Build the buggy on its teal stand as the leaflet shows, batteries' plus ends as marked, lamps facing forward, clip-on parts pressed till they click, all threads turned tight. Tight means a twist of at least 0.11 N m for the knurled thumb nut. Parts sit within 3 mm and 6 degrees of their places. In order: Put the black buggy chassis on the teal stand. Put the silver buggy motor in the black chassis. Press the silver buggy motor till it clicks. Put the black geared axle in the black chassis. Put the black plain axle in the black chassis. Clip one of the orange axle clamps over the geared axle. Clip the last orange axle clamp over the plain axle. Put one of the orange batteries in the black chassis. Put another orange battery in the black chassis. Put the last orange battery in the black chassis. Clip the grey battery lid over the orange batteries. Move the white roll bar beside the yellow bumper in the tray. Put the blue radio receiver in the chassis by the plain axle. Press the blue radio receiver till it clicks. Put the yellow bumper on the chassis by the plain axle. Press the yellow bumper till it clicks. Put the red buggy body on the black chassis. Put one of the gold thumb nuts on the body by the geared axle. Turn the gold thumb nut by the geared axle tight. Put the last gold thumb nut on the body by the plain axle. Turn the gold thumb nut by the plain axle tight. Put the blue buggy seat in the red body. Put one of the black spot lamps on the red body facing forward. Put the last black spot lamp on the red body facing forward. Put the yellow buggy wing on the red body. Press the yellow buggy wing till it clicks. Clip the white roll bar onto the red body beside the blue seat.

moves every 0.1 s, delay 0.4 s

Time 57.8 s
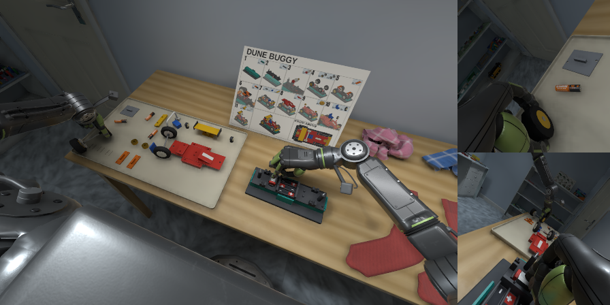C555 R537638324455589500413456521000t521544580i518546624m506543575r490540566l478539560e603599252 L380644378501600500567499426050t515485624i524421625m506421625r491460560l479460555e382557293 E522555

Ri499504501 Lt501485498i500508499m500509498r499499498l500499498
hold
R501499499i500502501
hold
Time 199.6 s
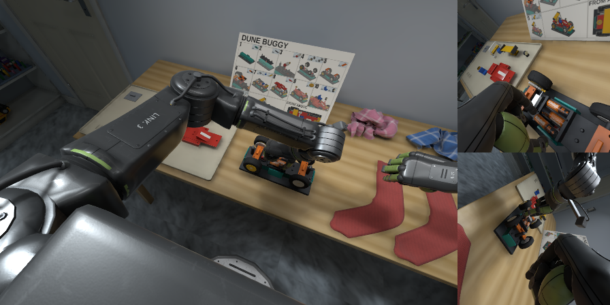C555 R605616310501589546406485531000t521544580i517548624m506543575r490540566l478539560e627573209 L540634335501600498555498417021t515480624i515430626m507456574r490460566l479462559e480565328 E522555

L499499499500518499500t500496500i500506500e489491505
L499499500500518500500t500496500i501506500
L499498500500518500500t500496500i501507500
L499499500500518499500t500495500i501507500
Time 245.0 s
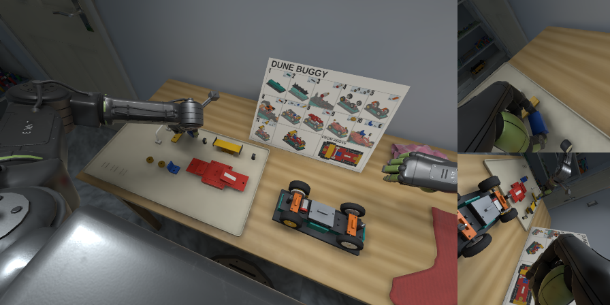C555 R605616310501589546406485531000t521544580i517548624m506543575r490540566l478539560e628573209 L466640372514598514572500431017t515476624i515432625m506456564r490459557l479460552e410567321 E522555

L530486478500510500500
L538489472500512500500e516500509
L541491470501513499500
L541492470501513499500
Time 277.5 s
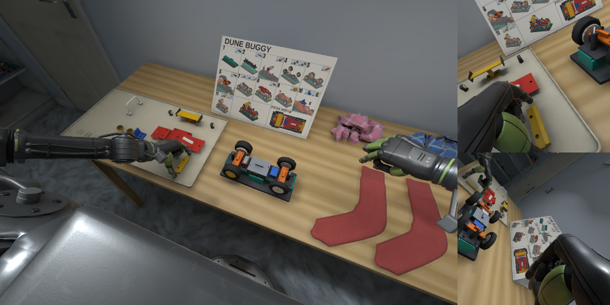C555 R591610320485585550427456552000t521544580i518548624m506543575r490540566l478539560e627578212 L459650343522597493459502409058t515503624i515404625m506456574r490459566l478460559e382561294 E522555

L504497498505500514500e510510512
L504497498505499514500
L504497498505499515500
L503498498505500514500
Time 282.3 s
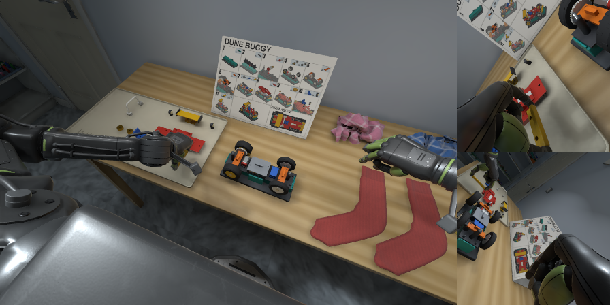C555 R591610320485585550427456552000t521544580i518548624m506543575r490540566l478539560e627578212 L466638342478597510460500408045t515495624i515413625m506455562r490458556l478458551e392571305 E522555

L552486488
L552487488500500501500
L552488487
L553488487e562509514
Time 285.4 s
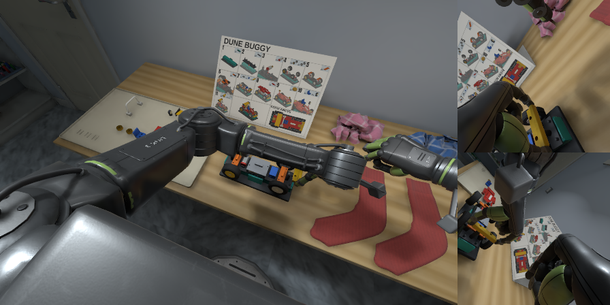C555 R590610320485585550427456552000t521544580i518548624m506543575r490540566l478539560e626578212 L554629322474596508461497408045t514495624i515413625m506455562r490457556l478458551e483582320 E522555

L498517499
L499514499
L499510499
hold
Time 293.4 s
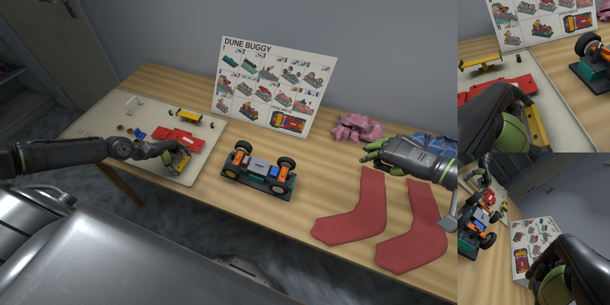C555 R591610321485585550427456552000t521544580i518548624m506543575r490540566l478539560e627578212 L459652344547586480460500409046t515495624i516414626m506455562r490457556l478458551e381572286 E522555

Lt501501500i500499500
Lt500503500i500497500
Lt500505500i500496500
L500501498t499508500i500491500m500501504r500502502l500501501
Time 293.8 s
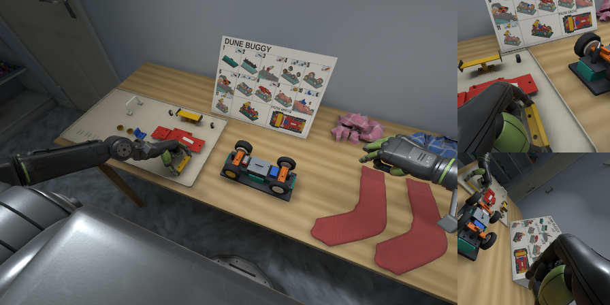C555 R591610321485585550427456552000t521544580i518548624m506543575r490540566l478539560e627578212 L460652344547586480460500408046t515495624i516414626m506455562r490457556l478458551e381579280 E522555

Lt499509500m500502507r500502506l501502505
Lt498507500i500495500m500502508r500500505l500502504
Lt498504499m500500506r500501504l501501506
Lt498502499m500499505r500500502l500501504
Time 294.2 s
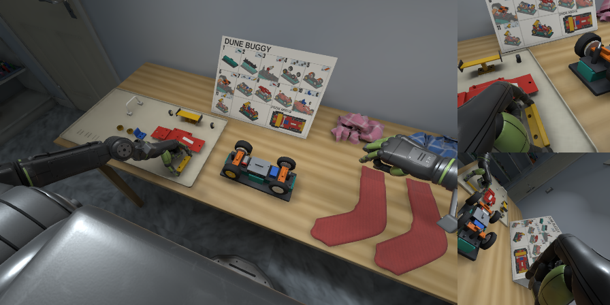C555 R591610320485585550427456552000t521544580i518548624m506543575r490540566l478539560e627578212 L460652344547586480460501408053t517500624i516408626m506456563r490458556l478458551e381579280 E522555

Lt497501499r500500502l501501504
Lt497500500r500500502l500500502
L500499499t497499500m500500501r500500502
L500497499r500500502l500500501
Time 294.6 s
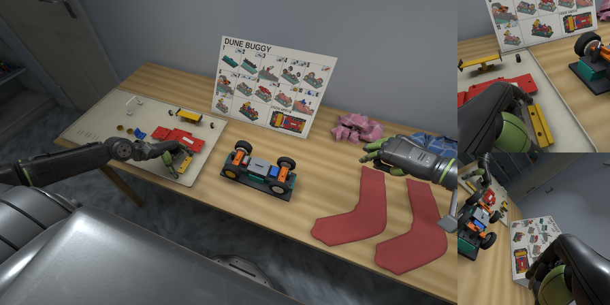C555 R591610321485585550427456552000t521544580i518548624m506543575r490540566l478539560e627578212 L460652344547586480460501408061t516507624i516403626m506457571r490459562l478460556e381580280 E522555

L500494499t497498500r500500502
L501494499502500505500t499498500
L503494498504500511500t501497501
L504494498506501514500t502498500
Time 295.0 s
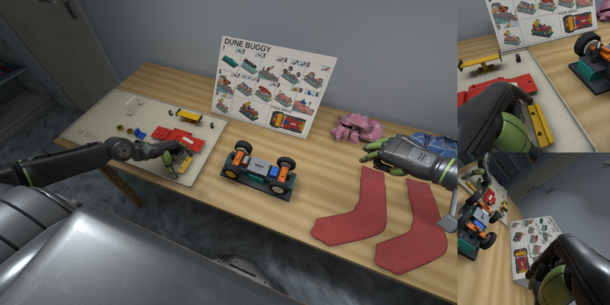C555 R591610321485585550427456552000t521544580i518548624m506543575r490540566l478539560e627578212 L459652344547586480460501408062t514506624i516403626m506456574r490459564l478461559e381579280 E522555

L503495498508500516500t502498500
L503496498508500516500
L502496499507500516500
L502496499507500516500
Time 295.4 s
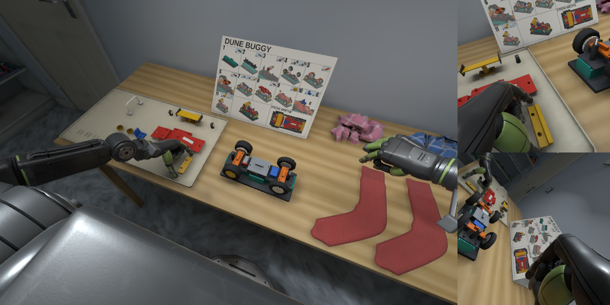C555 R591610320485585550427456552000t521544580i518548624m506543575r490540566l478539560e627578212 L460650343535592484459500409059t514504624i516403626m506456574r490459566l478461560e381577281 E522555

L503497498507500516500
L504497498507500516500
L503496498507500516500
L503497498507500516500
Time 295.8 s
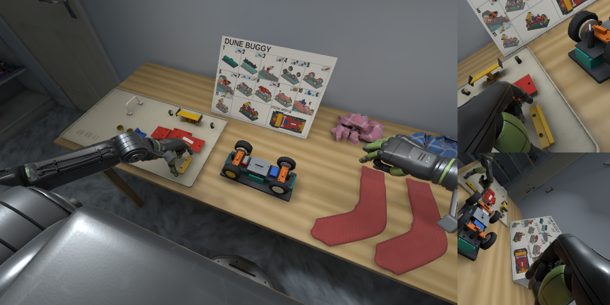C555 R591610321485585550427456552000t521544580i518548624m506543575r490540566l478539560e627578212 L460649343512599494460500409058t515502624i516403626m506456574r490459566l478461560e384586279 E522555

L503498498507500516500
L502498499505500511500
L500498499502500505500
hold
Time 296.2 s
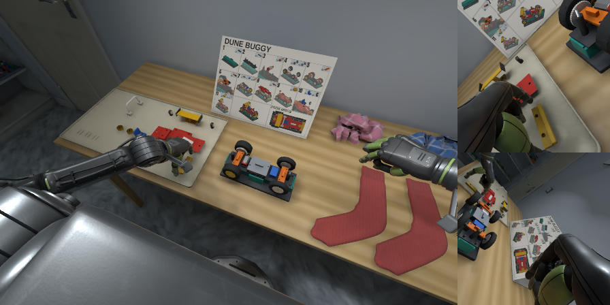C555 R591610321485585550427456552000t521544580i518548624m506543575r490540566l478539560e627578212 L461648343488599505460500408058t515502624i516403626m506456574r490459566l478461560e389594280 E522555

hold
hold
hold
hold
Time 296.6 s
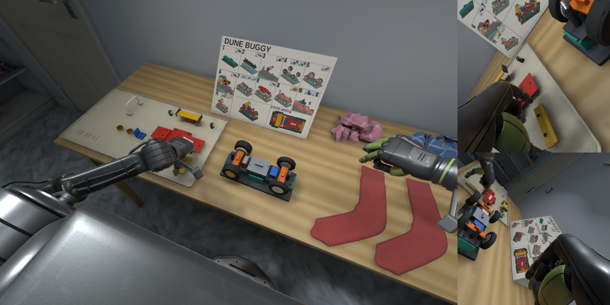C555 R591610321485585550427456552000t521544580i518548624m506543575r490540566l478539560e627578212 L461648343478597509460499408058t515502624i516403626m506456574r490459566l478461560e393598281 E522555

hold
L499500500
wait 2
L504499499501499500500
L507499498
L506499498
hold
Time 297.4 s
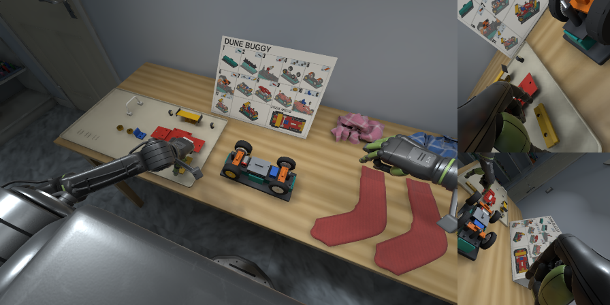C555 R591610320485585550427456552000t521544580i518548624m506543575r490540566l478539560e627578212 L461648343478597509460499408058t515502624i516403626m506456574r490459566l478461560e392598281 E522555

hold
hold
L498499500500500501500
L498500500
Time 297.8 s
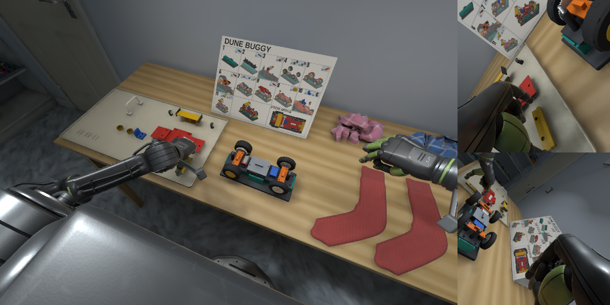C555 R591610321485585550427456552000t521544580i518548624m506543575r490540566l478539560e627578212 L463648343478597509461500408058t515502624i516403626m506456574r490459566l478461560e394600281 E522555

L499503500
L499506500
L499508499
L500508499
hold
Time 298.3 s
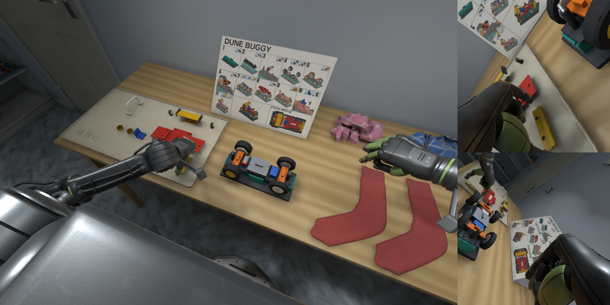C555 R591610320485585550427456552000t521544580i518548624m506543575r490540566l478539560e627578212 L462649343477597509461499408058t515502624i516403626m506456574r490459566l478461560e395600281 E522555

hold
L499499499
Lt500494500i499505500
hold
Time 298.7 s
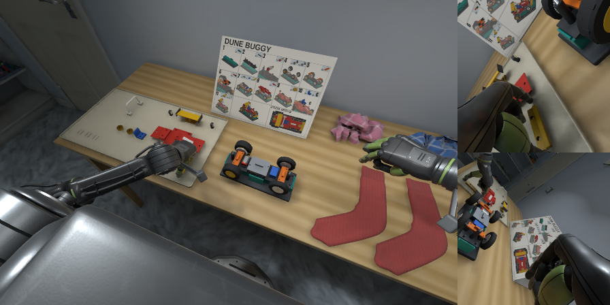C555 R591610320485585550427456552000t521544580i518548624m506543575r490540566l478539560e627578212 L462652343477597509461499408058t515502624i516403626m506456574r490459566l478461560e395601281 E522555

Lt500494500
Lt500494500i500504500
Lt500494500i500504500
Lt500495500
Lt500495500i500504500
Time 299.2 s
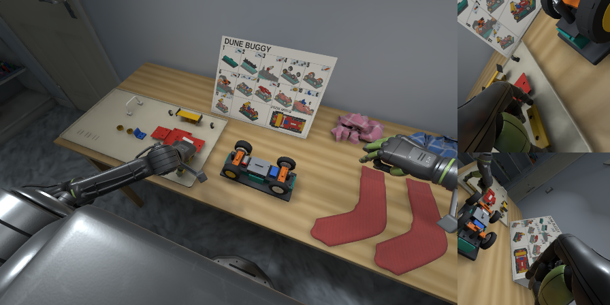C555 R591610321485585550427456552000t521544580i518548624m506543575r490540566l478539560e627578212 L462652343477597509461499408050t515497624i515408626m506456574r490459566l478461560e395601280 E522555

Lt500484499i501516500m500500498r500500498l501499498
Lt501473497i502527498m500500497r500500497
Lt502470496i503530497m500500497l501500497
L500498499t503469495i503531496m500500497r500500497l501500497
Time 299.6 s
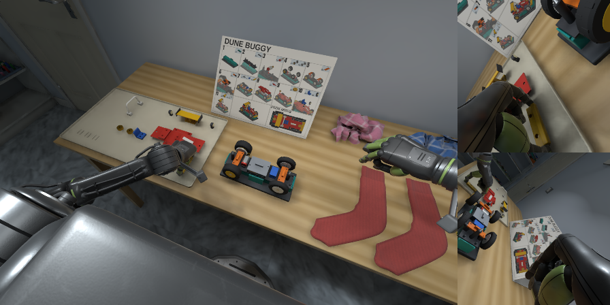C555 R591610320485585550427456552000t521544580i518548624m506543575r490540566l478539560e627578212 L462652343477597509461499408046t515494624i515410625m506456574r490459566l478461560e395601280 E522555

L500495499m500500497r500500497
L499490500t502469495m500500497l500500498
L499486500m500500497r500500497l500500498
L500482499
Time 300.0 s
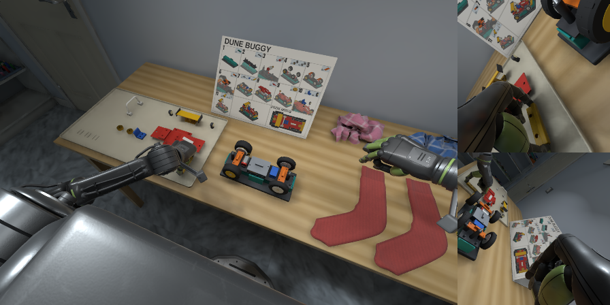C555 R591610320485585550427456552000t521544580i518548624m506543575r490540566l478539560e627578212 L462651343477597509461499408043t515492624i516411625m506456570r490459562l479461556e395601280 E522555

L500477499m500500497r500499497l500499498
L500479499
Lm500500497l500499498
Lm500499498r499499498
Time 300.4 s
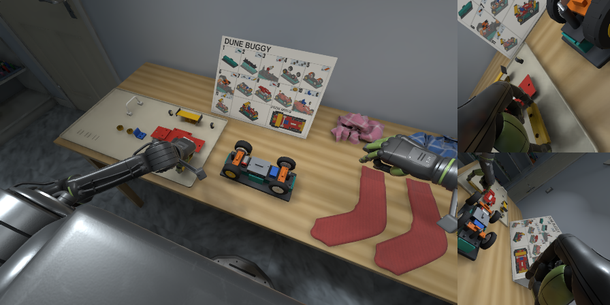C555 R591610320485585550427456552000t521544580i518548624m506543575r490540566l478539560e627578212 L462645343477597509461499408043t515492624i516411625m506456567r490460559l479460554e394600282 E522555

L499499499
hold
L498503500498499497500m500499499r500499499l500499499
L497510501495499493500
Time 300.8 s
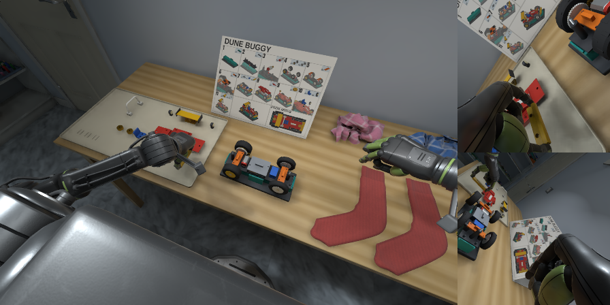C555 R591610320485585550427456552000t521544580i518548624m506543575r490540566l478539560e627578212 L462641343477597509461499408043t515492624i516411625m506456564r490458557l479459552e394598283 E522555

L496515501493499489500
L495516500493499488500
L495514500495499490500
L497511500
L499508499499500499500
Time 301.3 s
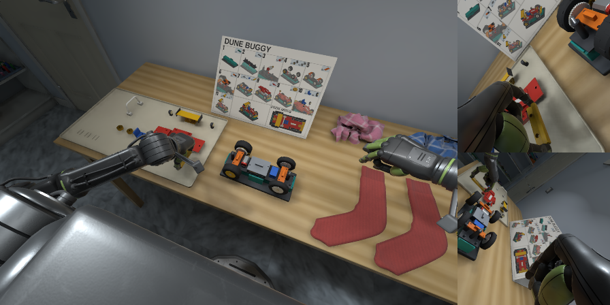C555 R591610320485585550427456552000t521544580i518548624m506543575r490540566l478539560e627578212 L462645343486599503461497408044t515492624i516411625m506455563r490457556l478458551e392596282 E522555

L501505499
Lt501484499i500516500
Lt500499500i500500501
L499500499t500502500i500498500
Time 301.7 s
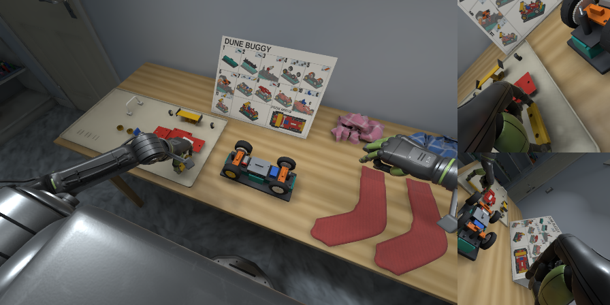C555 R591610320485585550427456552000t521544580i518548624m506543575r490540566l478539560e627578212 L461651343495600498462496408044t515492624i516411625m506455562r490457556l478458551e390595279 E522555

Lt500504500i501496500
Lt500512500i500491500m500501503r500501502l500501501
Lt500512500i500490500m500501506r500502506l501503503
Lt500507500i500492499r500501505l501502505
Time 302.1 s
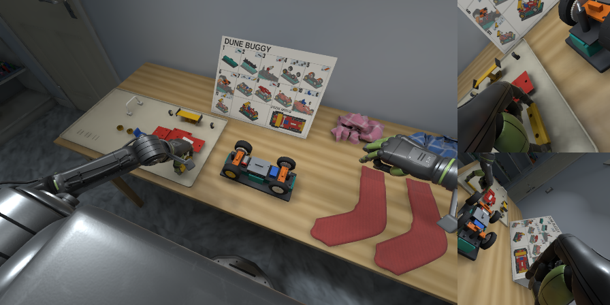C555 R591610321485585550427456552000t521544580i518548624m506543575r490540566l478539560e627578212 L461651343495600498462496408046t515493624i515409626m506455562r490457556l478458551e390596279 E522555

Lt500501500i500498499m500500506r500501503
Lt500498500m500500505r500500502l500500502
Lm500501505r500500502l500500503
Lt500499500i500498499r500500502
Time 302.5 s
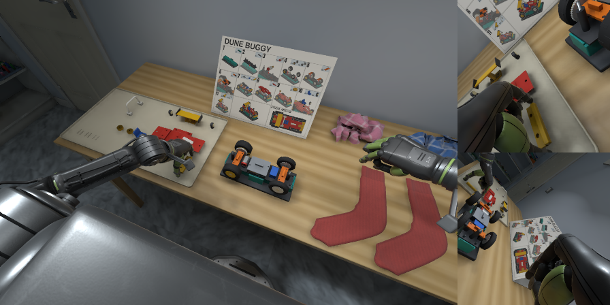C555 R591610321485585550427456552000t521544580i518548624m506543575r490540566l478539560e627578212 L461652343494600498462496408062t515505624i515400625m506456567r490459559l478460553e390596279 E522555

Lr500500502l500500503
Li500497498m500500501r500500502
Li500497498r500500502
Li500496497r500500502l501500501
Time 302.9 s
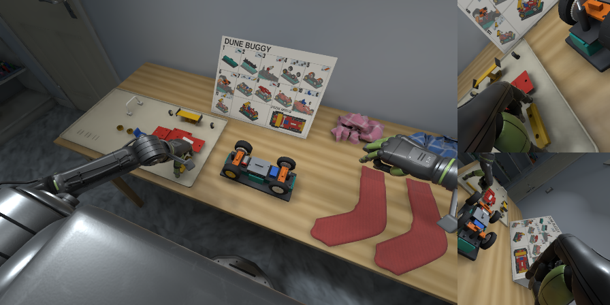C555 R591610321485585550427456552000t521544580i518548624m506543575r490540566l478539560e627578212 L461652343494600498462496408059t515503624i515402626m506456573r490459562l478461557e390596279 E522555

Li499495497
Li499494496
Li500500499
Li500505502
hold
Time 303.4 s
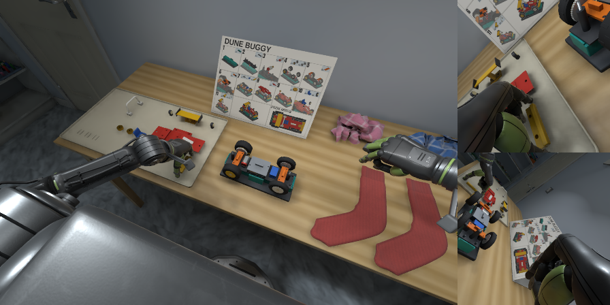C555 R591610321485585550427456552000t521544580i518548624m506543575r490540566l478539560e627578212 L461652343494600498462496408059t515503624i515401625m506457574r490459565l479461559e390596279 E522555

Li500504502
L500498499
L500497499i500502500
L500495499
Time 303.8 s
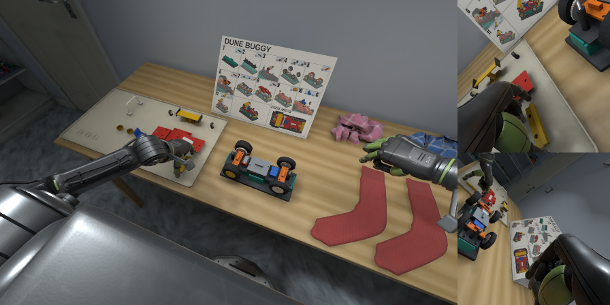C555 R591610320485585550427456552000t521544580i518548624m506543575r490540566l478539560e627578212 L461652343494600497462495408059t515503624i515400624m506457574r490459566l479461560e390596279 E522555

L500494499502500503500
L502495499505500508500
L504497498506501512500
L504497498507501513500
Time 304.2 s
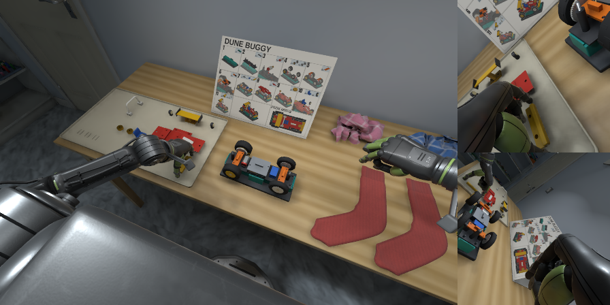C555 R591610320485585550427456552000t521544580i518548624m506543575r490540566l478539560e627578212 L461651343494600497462495408058t515503624i515404625m506457574r490459566l479461560e390595280 E522555

L503497498507501513500e513511507
L503497498507501514500
L503498498507500514500
L503498498507500513500
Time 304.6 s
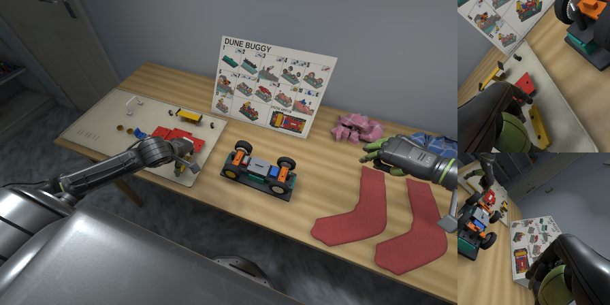C555 R591610321485585550427456552000t521544580i518548624m506543575r490540566l478539560e627578212 L462649343482598504462497408058t515503624i515404625m506457574r490459566l479461560e394600281 E522555

L502498498506501510500
hold
L500499499
L500499500500500500500
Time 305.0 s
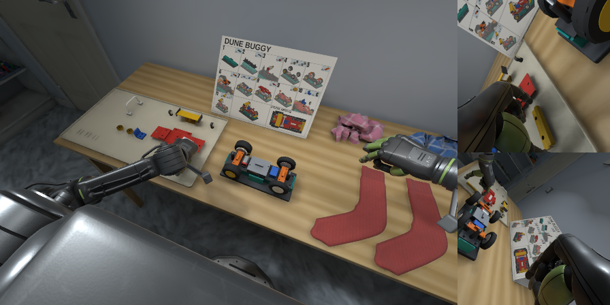C555 R591610320485585550427456552000t521544580i518548624m506543575r490540566l478539560e627578212 L462648343463592514461499408058t515503624i515404625m506457574r490459566l479461560e401605283 E522555

hold
L499500500500499500500
L497500500500498501500
L497501501
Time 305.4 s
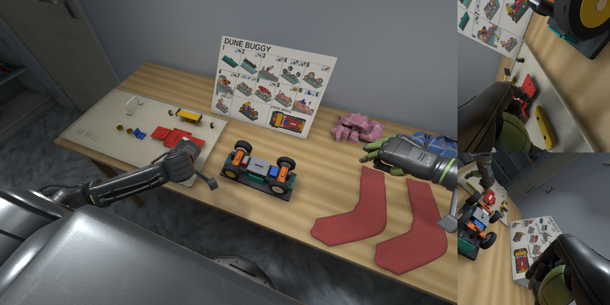C555 R591610321485585550427456552000t521544580i518548624m506543575r490540566l478539560e627578212 L463648343457588518461500408058t515503624i515404625m506457574r490459566l479461560e402607284 E522555

L498504500500499500500
L499507500
L499508499
L499506499
